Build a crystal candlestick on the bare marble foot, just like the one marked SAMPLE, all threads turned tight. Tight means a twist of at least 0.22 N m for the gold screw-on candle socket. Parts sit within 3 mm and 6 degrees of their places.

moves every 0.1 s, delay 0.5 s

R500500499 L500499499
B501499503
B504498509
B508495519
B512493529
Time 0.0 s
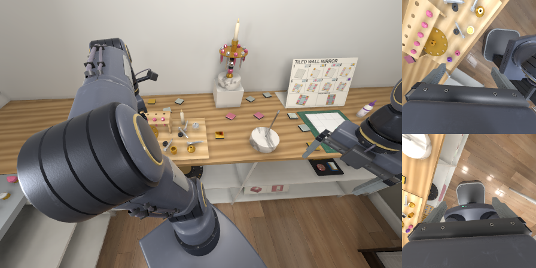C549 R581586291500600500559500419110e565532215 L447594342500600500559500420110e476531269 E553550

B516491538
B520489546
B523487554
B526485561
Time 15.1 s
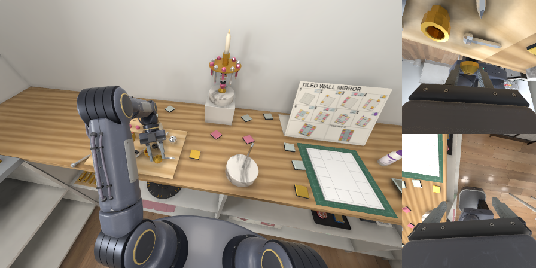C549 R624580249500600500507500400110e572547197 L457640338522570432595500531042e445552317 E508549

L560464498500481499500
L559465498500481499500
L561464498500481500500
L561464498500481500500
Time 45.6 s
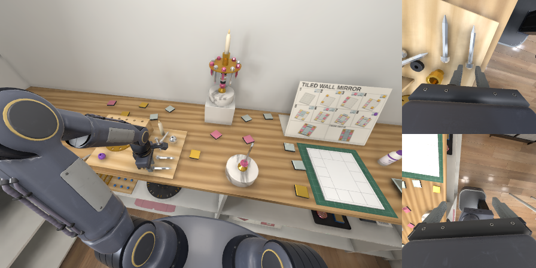C549 R624580249500600500507500400110e572547197 L440652336503600500507500400037e430536284 E508549

L468494530510480476500
L474500525510484482500
L482508517508489488500
L490512510505494493500
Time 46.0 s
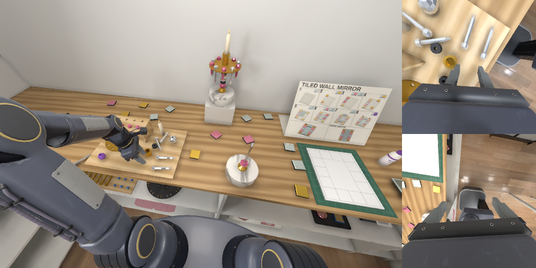C549 R624580249500600500507500400110e572547197 L429647346533594511532500405043e423538284 E508549

L496509504
L499503500501499500500
hold
hold
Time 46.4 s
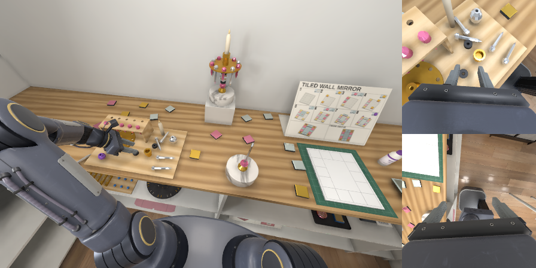C549 R624580249500600500507500400110e573547197 L417648357553578534554500416043e415545291 E508549

hold
hold
L501509500e500504508
L501518500
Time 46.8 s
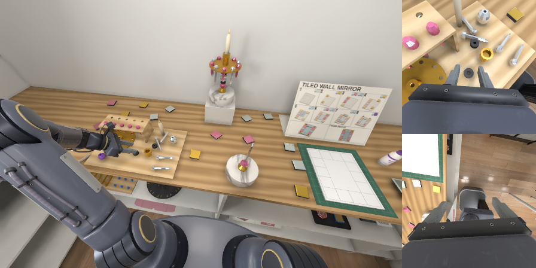C549 R624580249500600500507500400110e573547197 L416649358553577536555500417043e414547293 E508549

L501521500
L500518500
L500510500
hold
L500499499
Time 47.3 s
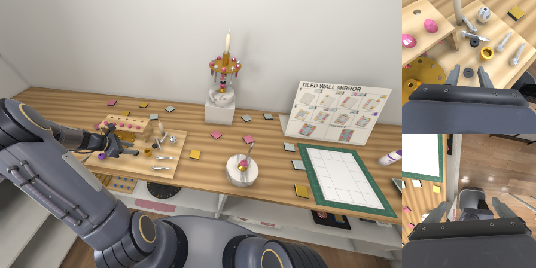C549 R624580249500600500507500400110e573547197 L417653358553577536555500417043e413548295 E508549

hold
hold
hold
L500499500500500499482
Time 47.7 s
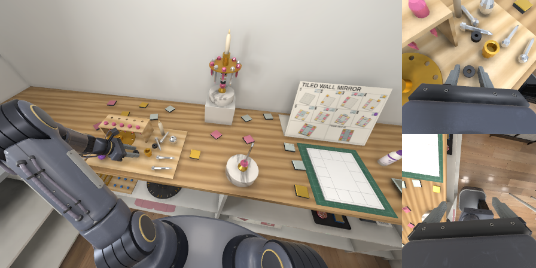C549 R624580249500600500507500400110e573547197 L417658358553577536555500417043e412551298 E508549

hold
L500500500500500500500
hold
hold
hold
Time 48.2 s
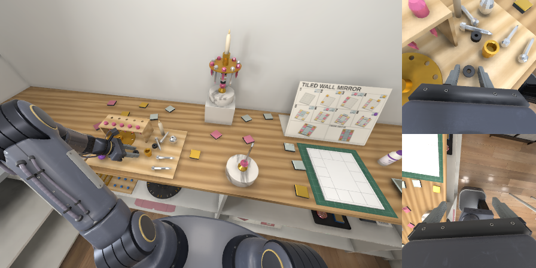C549 R624580249500600500507500400110e573547197 L417658358554577536555500417043e412551298 E508549

L500500499500500500494
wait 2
L500488500
L501476500
L505468499500501500500
L511466497500503500500
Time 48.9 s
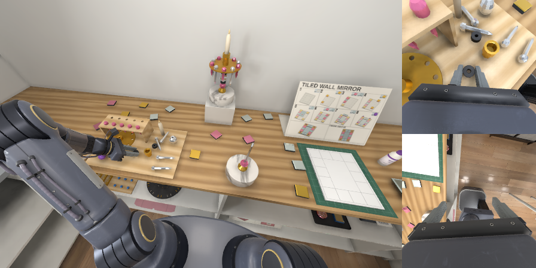C549 R624580249500600500507500400110e573547197 L416658358554577536555500417029e411551298 E508549

L528470494500508500500
L545475490500513500500
L557477488500515500500
L562476487500516499500
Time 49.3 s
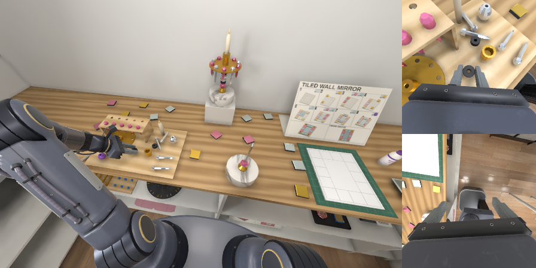C549 R624580249500600500507500400110e573547197 L417650358554577535555500417029e414547293 E508549

L565475486500518499500
L564475486500518500500
L564474486500517500500
L563474486500517499500
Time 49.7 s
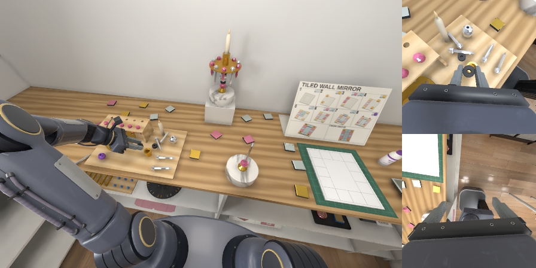C549 R624580249500600500507500400110e573547197 L434638354558577526541500409029e420540285 E508549

L562475486500518499500
L561476487500517499500
L561476487499517500500
L563474486499517500500
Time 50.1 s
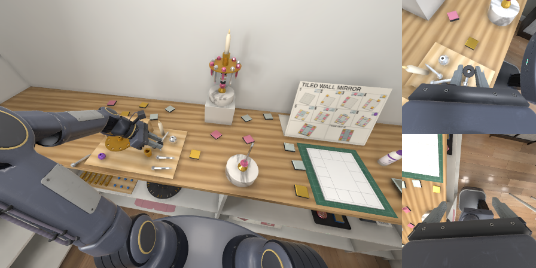C549 R624580249500600500507500400110e572547197 L462628348563577511516500401029e424537279 E508549

L561475487500517499500
L563474486500517499500
L560475487500517499500e526502523
L561475487500517499500
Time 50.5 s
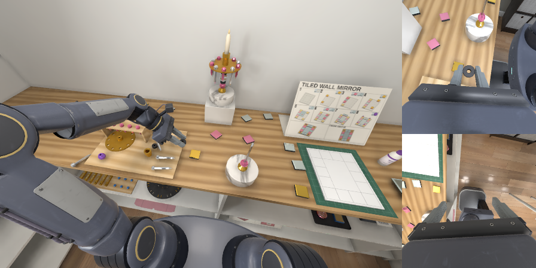C549 R624580249500600500507500400110e572547197 L490617342564577493489500401029e427536281 E508549

L562475486500517499500
L558477487500516499500
L550481488500514499500
L537488491500510499500
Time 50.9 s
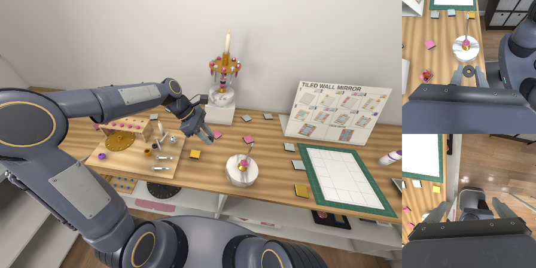C549 R624580249500600500507500400110e572547197 L516606336560577477465499407029e436537291 E508549

L523499494500506499500
L510509497500503500500
L502509499
hold
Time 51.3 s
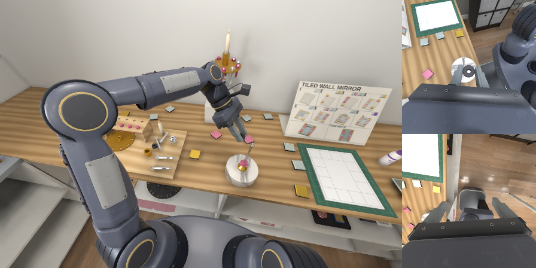C549 R624580249500600500507500400110e572547197 L541596331552577463443499418029e452541302 E508549

hold
hold
hold
hold
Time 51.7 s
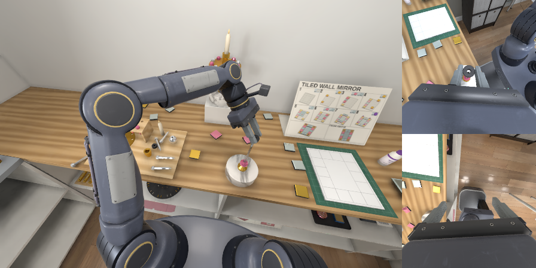C549 R624580249500600500507500400110e572547197 L548598329550577460438499422029e457543305 E508549

L498499499
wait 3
L498500500
L498503500
L499505499
L499505499
L499505499
L498505500
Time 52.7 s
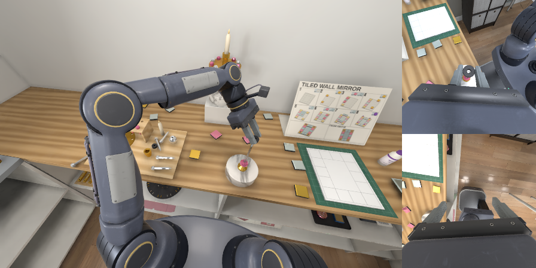C549 R624580249500600500507500400110e572547197 L548598329550577460438499422029e457543305 E508549

L498505500
L499505499
L499505499
L499505499
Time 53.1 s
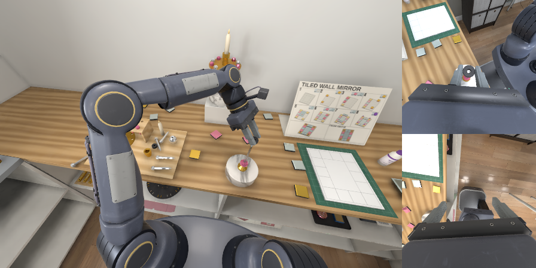C549 R624580249500600500507500400110e572547197 L548600329550577460438499422029e457543306 E508549

hold
hold
hold
L499509499
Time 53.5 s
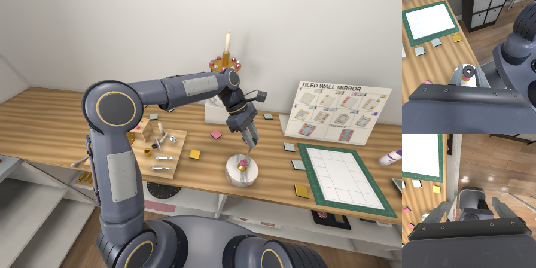C549 R624580249500600500507500400110e572547197 L548603329550577460438499422029e457544306 E508549

L499520499
L498530500
L498537500
L498539499
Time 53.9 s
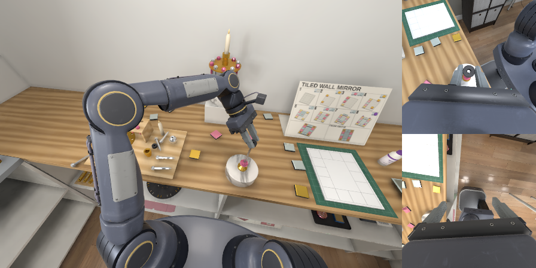C549 R624580249500600500507500400110e572547197 L548604329550577460438499422029e457544307 E508549

L498539499501500500500e507508510
L498534499
L498527499
L498519500
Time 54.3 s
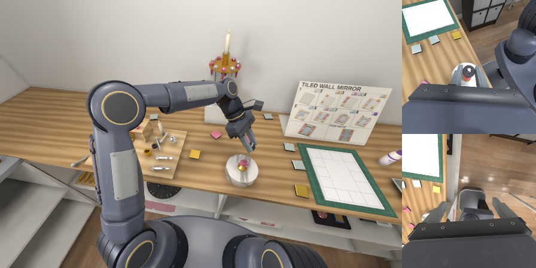C549 R624580249500600500507500400110e572547197 L548614329551576460438500421029e458546310 E508549

L498512500
hold
L498501499
hold
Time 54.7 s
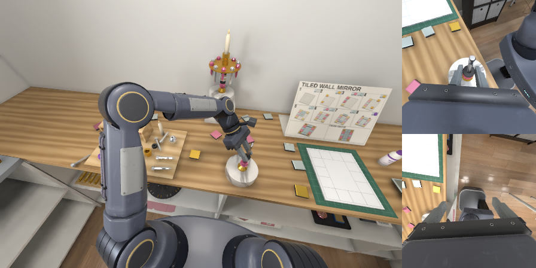C549 R624580249500600500507500400110e572547197 L548630329550576460438500422029e460550314 E508549

hold
L498499499500500500510
hold
hold
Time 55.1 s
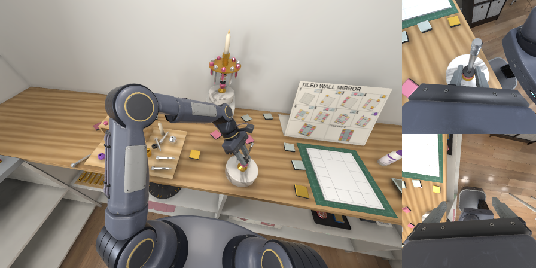C549 R624580249500600500507500400110e572547197 L548635329551577460438500421029e461551316 E508549

hold
hold
hold
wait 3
L494491504500500500518
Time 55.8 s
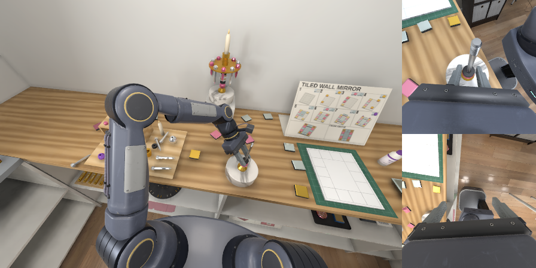C549 R624580249500600500507500400110e572547197 L548635329550577460438500422039e461551316 E508549

L487482509
L480476513500499500500
L474476517500496500500
L466488521500489500500
L457502524500482500500
L448512527500476500500
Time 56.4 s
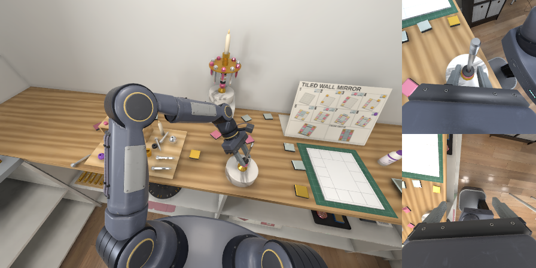C549 R624580249500600500507500400110e572547197 L546632331550577460438500422039e459550315 E508549

L445516528500474500500
L443516530500473500500e473494483
L440517532500471500500e476495483
L441517531500471500500e478497486
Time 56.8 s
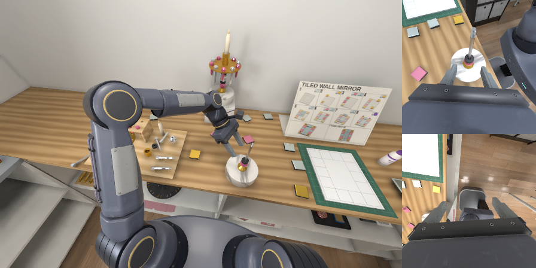C549 R624580249500600500507500400110e572547197 L534625339555577467448500415057e448546310 E508549

L440517531500472500500e480499490
L441516530500473500500e483501493
L439517531500472500500e485502495
L443516529501473501500
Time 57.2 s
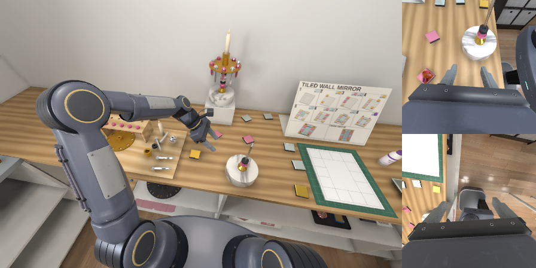C549 R624580249500600500507500400110e572547197 L510632352564577490485500401057e435543303 E508549

L446514527501475501500
L459511519500482500500
L473507512500488500500
L487503506
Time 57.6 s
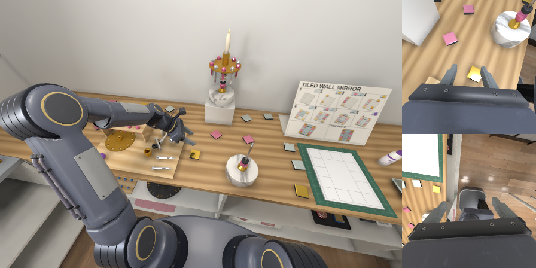C549 R624580249500600500507500400110e572547197 L484640366562576517527499404057e428544300 E508549

L496500502500498500500
hold
hold
hold
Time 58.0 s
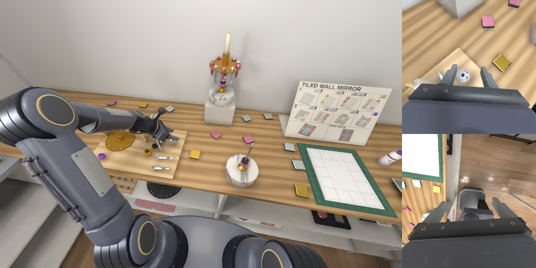C549 R624580249500600500507500400110e573547197 L464646376553576536556499417057e424546300 E508549

L501500499
L502500499
hold
hold
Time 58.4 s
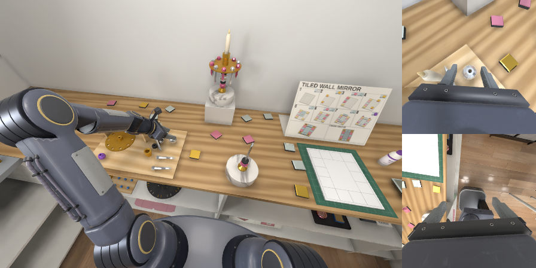C549 R624580249500600500507500400110e572547197 L462646377552576538560499420057e423546300 E508549

L500499499
hold
L500501499
L500510498
L501520498501501501500
